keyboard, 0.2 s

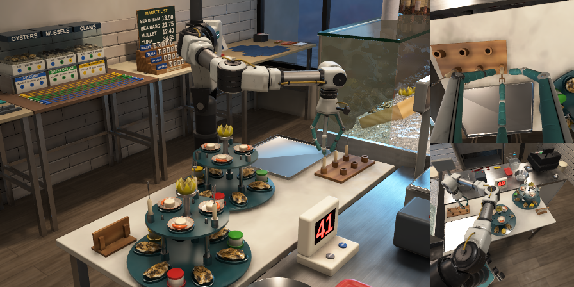R 394 711 1768, -1 100 -1, -98 -1 -21, 37, tips 0 -24 199, 22 12 199, -22 13 199. Base. Camera 820, -1 36 93, 100 2 0

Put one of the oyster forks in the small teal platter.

> f27 x4 thumb 0 2 0 middle 2 -1 -1
